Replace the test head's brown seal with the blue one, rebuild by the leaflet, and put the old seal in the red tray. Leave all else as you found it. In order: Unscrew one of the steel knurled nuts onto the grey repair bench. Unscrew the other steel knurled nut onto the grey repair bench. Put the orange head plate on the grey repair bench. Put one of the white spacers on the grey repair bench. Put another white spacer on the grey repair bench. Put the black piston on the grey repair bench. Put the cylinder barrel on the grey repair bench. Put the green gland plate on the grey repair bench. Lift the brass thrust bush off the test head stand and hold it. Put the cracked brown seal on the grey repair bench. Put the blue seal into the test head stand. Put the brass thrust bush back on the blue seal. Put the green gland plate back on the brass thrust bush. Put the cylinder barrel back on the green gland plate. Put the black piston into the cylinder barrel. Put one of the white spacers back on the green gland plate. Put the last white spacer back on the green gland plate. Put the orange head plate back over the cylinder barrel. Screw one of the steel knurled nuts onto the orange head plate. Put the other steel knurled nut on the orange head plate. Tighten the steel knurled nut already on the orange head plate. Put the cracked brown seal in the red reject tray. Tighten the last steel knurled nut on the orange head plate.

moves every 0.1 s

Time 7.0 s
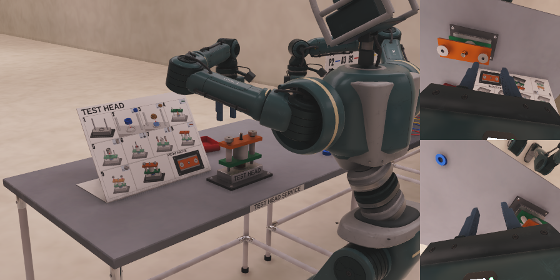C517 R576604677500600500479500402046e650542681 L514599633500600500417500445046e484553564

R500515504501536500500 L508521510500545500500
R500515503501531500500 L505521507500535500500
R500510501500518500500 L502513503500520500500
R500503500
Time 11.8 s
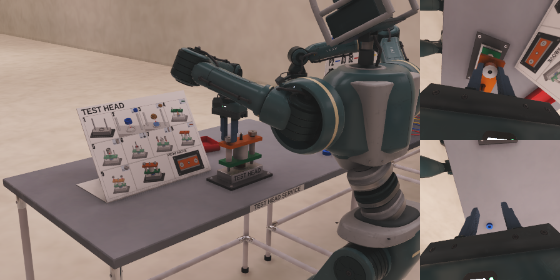C517 R576610678500600500421500561046e649541680 L516617636500600500425500566028e487547568

hold
hold
L500499500500525500510e500501500
L500499500500550500509
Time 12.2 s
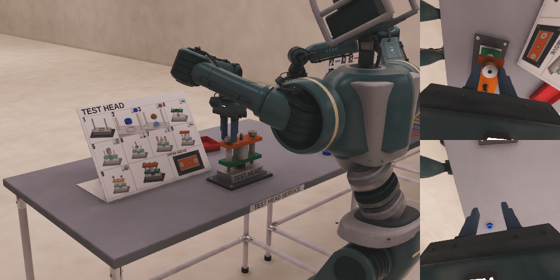C517 R576610678500600500421500561046e649541680 L516617636500600500444500583038e487547568

L500500500500558500500
L499501500500558500500e497507499
L500501500500559500500
L500500500500559500500
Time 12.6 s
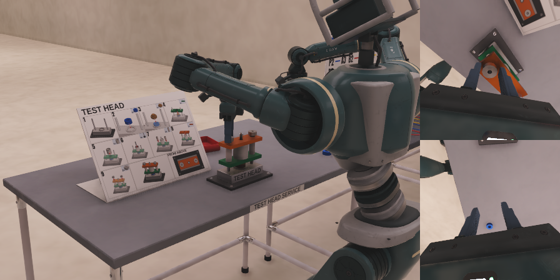C517 R576610678500600500421500561046e649541680 L516617636500600500530500595037e486551568

L500500500500558500500e498507500
L500500500500558500500
L500500500500559501500
L500501500500559501500e499505500
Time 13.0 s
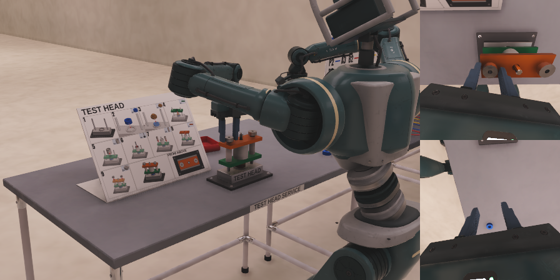C517 R576610678500600500421500561046e649541680 L516617636500600500593500537037e485555568

L500500500500559500500
L501500500499559500500
L500500500500558500500e499505500
L500500500500558500500
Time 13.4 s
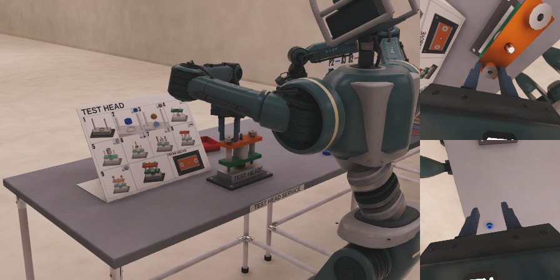C517 R576610678500600500421500561046e649541680 L516617636500600500587500451037e485557568

L500500500500559500500
L500501500500559500500e499504500
L499500500500558500500
L500500500500559500500
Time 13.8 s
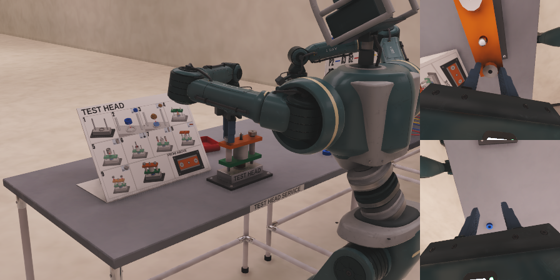C517 R576610678500600500421500561046e649541680 L516617636500600500516500401037e484559568

L500500500500559500500e500504501
L500500500500558500500
L500500500501558500500e500503501
L500500500501559500500
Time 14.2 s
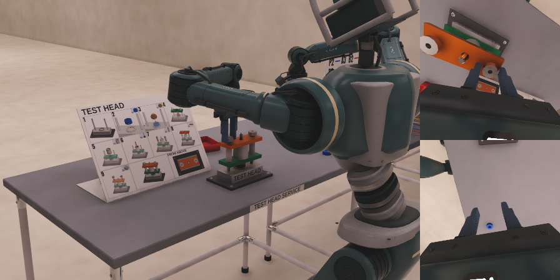C517 R576610678500600500421500561046e649541680 L516617636500600500433500426037e484561568

L500500500500559500500
L500501500500550500463e500501500
L500500500500509500500
L500499500500465500500
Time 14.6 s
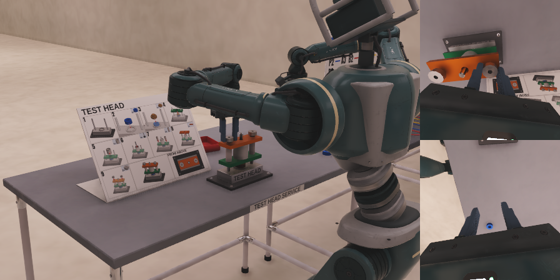C517 R576610678500600500421500561046e649541680 L516617636500600500410500456029e484562568

L500500500500445500500
L500500500500441500500e501495501
L500500500500441500500
L500500500500441500500
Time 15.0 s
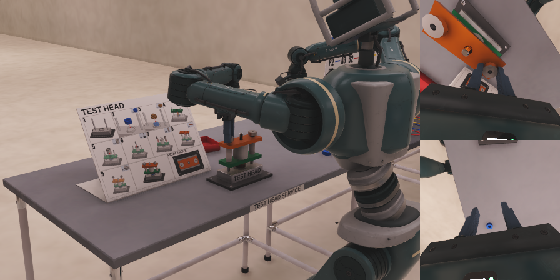C517 R576610678500600500421500561046e649541680 L516617636500600500478500403029e484561568

L500500500500441500500e501494500
L500500500500441500500
L500500500500442500500
L500500500500442500500e501494500
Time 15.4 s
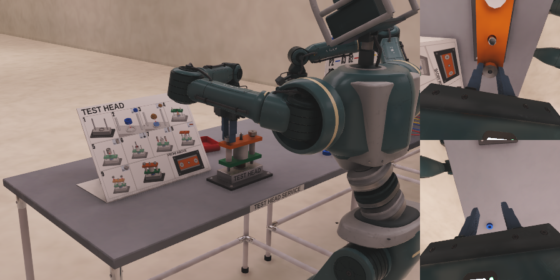C517 R576610678500600500421500561046e649541680 L516617636500600500562500421029e484559568

L500500500500441500500
L500500500500441500500e502493501
L500500501500441500500
L500500501500441500500
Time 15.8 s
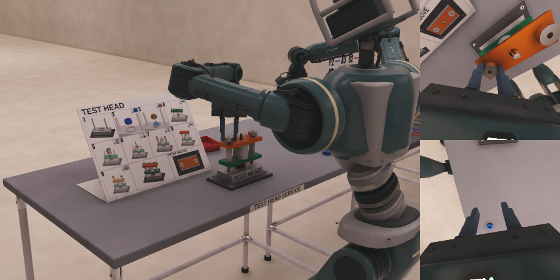C517 R576610678500600500421500561046e649541680 L516617636500600500600500500029e485556568

L500500501500442500500e502493501
L500500501500442500500
L500500501500441500500
L499500501500441500500e502492499
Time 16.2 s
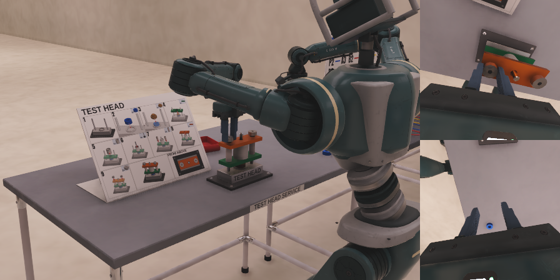C517 R576610678500600500421500561046e649541680 L516617636500600500563500578029e485554568

L499499501501441500500
L499499500500441500500
L499499500500441500500e503491501
L499499500500441500500
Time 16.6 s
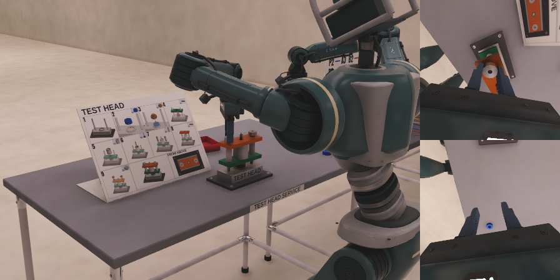C517 R576610678500600500421500561046e649541680 L516617636500600500479500598029e486550568

L499499500500442501500
L499499500500446501500e504490501
L499500500500466500500
L499500500500488500500
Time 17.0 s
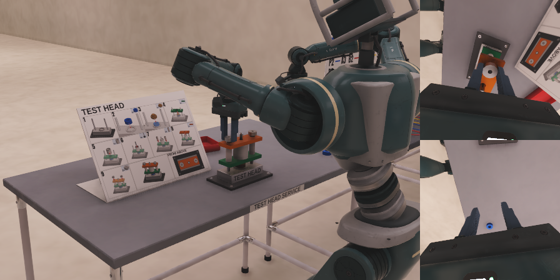C517 R576610678500600500421500561046e649541680 L516617636500600500425500566029e487547568

hold
hold
L500500500500525500510
L499500500500550500509e497507499
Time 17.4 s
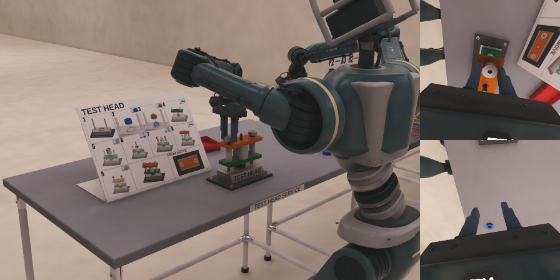C517 R576610678500600500421500561046e649541680 L516617636500600500444500583037e487548568

L500500500500558500500
L500500500500559501500
L500500500500559500500e497508499
L500500500500558500500
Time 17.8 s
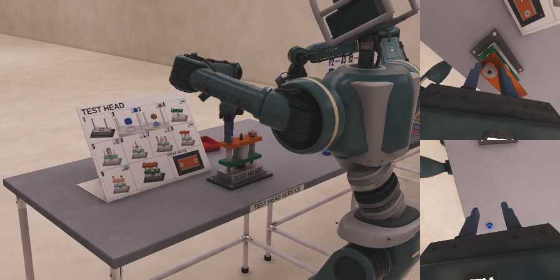C517 R576610678500600500421500561046e649541680 L516617636500600500529500596038e486552568

L500500500500558500500e498505499
L500500500500559500500
L500500500500559500500
L500501499500559500500e499506501
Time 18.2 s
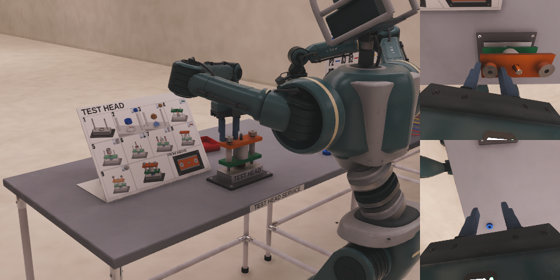C517 R576610678500600500421500561046e649541680 L516617636500600500588500547038e485555568

L500500500500559500500
L501500500500558500500
L500500500500558500500e499505500
L500500500500559501500
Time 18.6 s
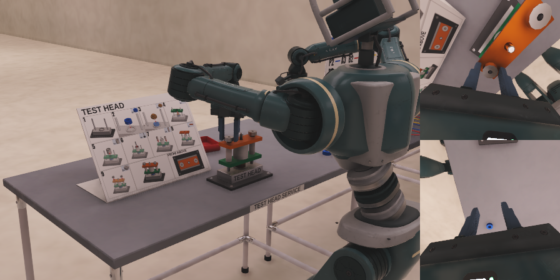C517 R576610678500600500421500561046e649541680 L516617636500600500592500460038e484557568

L500500500500559501500
L500501500500558500500e500503501
L500500500500558500500
L500499500500559500500
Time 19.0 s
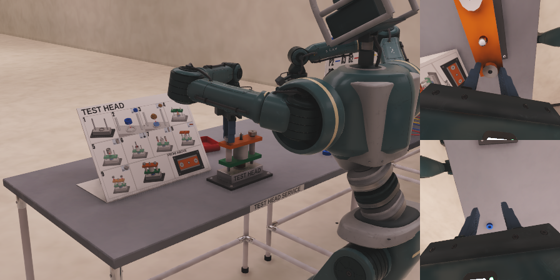C517 R576610678500600500421500561046e649541680 L516617636500600500527500404038e484559568

L500500500500559500500e499503499
L500501500500559500500
L500500500500558500500
L500500500500558500500
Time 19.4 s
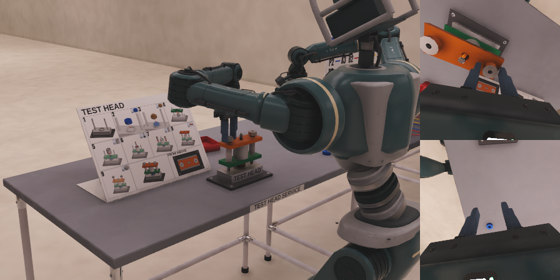C517 R576610678500600500421500561046e649541680 L516617636500600500441500419038e484562568

L500500500500559500500e500503501
L500500500500551500463
L500500500500509500500
L500500500500464500500e500496499
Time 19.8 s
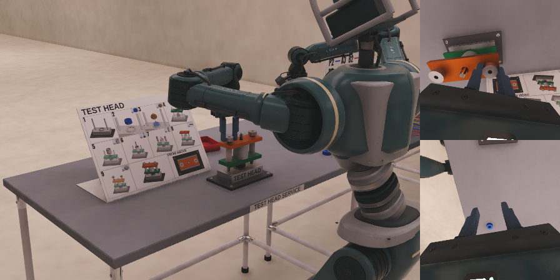C517 R576610678500600500421500561046e649541680 L516617636500600500407500464030e484563568

L500500500500445500500
L500500500500442500500
L500500500500441500500e501494500
L500500500500441500500
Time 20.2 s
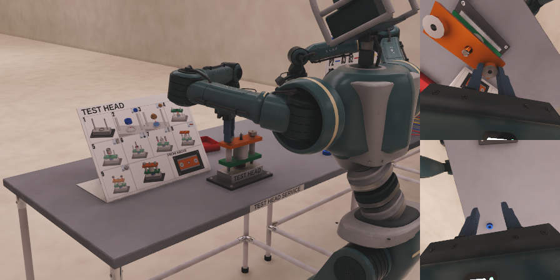C517 R576610678500600500421500561046e649541680 L516617636500600500478500403029e484561568

L500500500500441500500
L500500500500441500500e501494500
L500500500500441500500
L500500500500441500500
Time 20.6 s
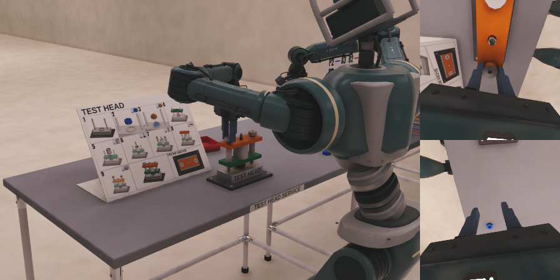C517 R576610678500600500421500561046e649541680 L516617636500600500562500422029e484559568

L500500500500442500500e501494500
L500500500500442500500
L500500500500441500500
L500500500500441500500e502493501
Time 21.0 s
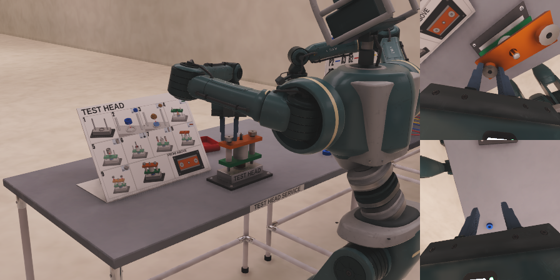C517 R576610678500600500421500561046e649541680 L516617636500600500600500500029e484557568

L500500500500441500500
L500500500500441500500
L500500500500442500500e502493500
L500500500500442500500
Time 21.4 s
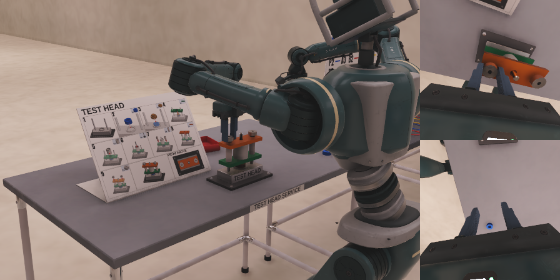C517 R576610678500600500421500561046e649541680 L516617636500600500563500577029e485554568

L500500500500441500500e502493500
L500500500500441500500
L500500500500441500500e503491500
L500500500500441500500
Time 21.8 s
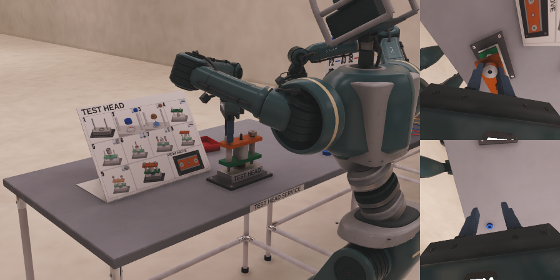C517 R576610678500600500421500561046e649541680 L516617636499600500479500598029e486550568

L500500500500442500500e503490500
L500500500501446500500
L500500500500466500500
L500500500500488500500
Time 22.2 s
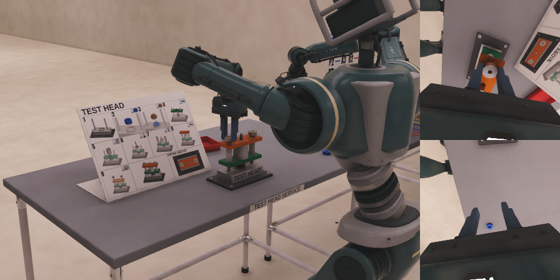C517 R576610678500600500421500561046e649541680 L516617636500600500425500566029e487547568

hold
hold
L500500500500525500510
L500500500500550500508e498505499
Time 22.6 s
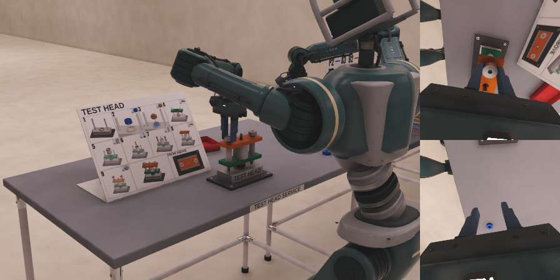C517 R576610678500600500421500561046e649541680 L516617636500600500435500576029e487548568

L500500500500558500500
L500500500500558500500
L500500500500558500500
L499500500500559500500e498506500
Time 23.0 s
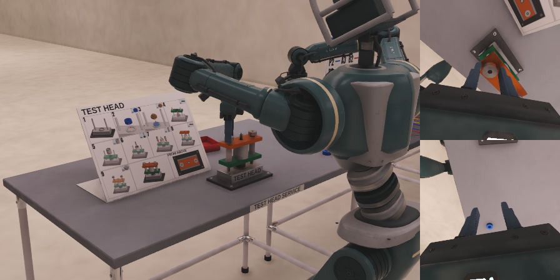C517 R575610678500600500421500561046e649541680 L516617636500600500529500596037e486552568

L500500500500559500500
L500500500500558500500
L500500500500558500500e499506501
L500500500500559500500
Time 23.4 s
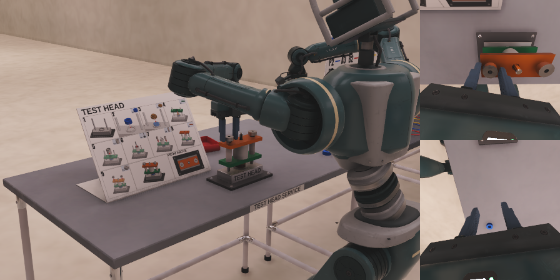C517 R575610678500600500421500561046e649541680 L516617636500600500588500547037e485555568

L500500500500559500500
L500501500500559500500e499505500
L500500500500559500500
L500500500500558501500
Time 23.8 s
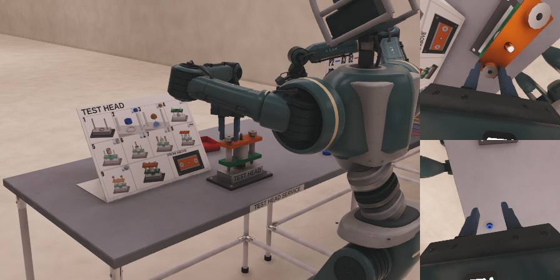C517 R576610678500600500421500561046e649541680 L516617636500600500587500450037e484557568

L500500500500558501500e500505502
L500500500500559500500
L500500500500559500500e499503499
L500500500500558500500
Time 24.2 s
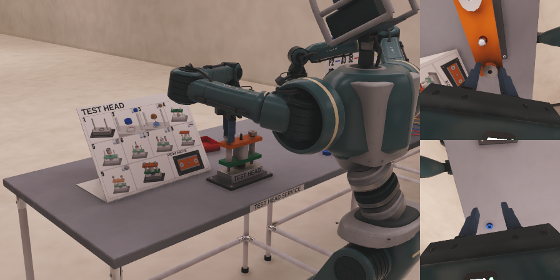C517 R576610678500600500421500561046e649541680 L516617636500600500515500401037e484559568

L500500500500558500500
L500501500500559500500e500503501
L500500500500559500500
L500499500500558500500
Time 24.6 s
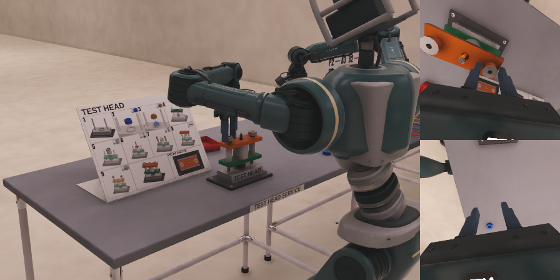C517 R576610678500600500421500561046e649541680 L516617636500600500433500426037e484561568

L500500500500558500500e499504499
L500501500500551500463
L500500500500509500500
L500500500500465500500e500496499
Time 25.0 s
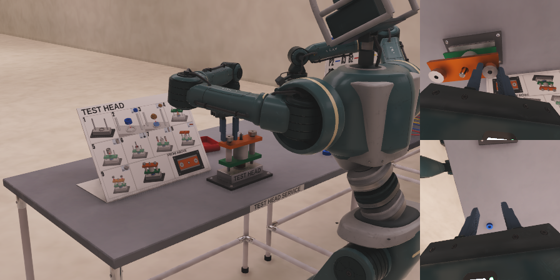C517 R576610678500600500421500561046e649541680 L516617636500600500407500464030e484563568

L500499500500445500500
L500499500500441500500
L500499500500441500500e501496501
L500499500500441500500
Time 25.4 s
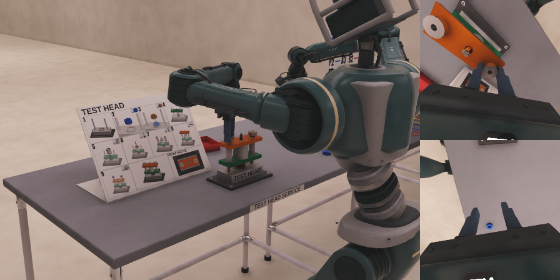C517 R576610678500600500421500561046e649541680 L516617636500600500478500403029e484561568

L499499500500441500500e501493500
L499499500500441500500
L499499500500441501500
L499499500500442500500e501494500
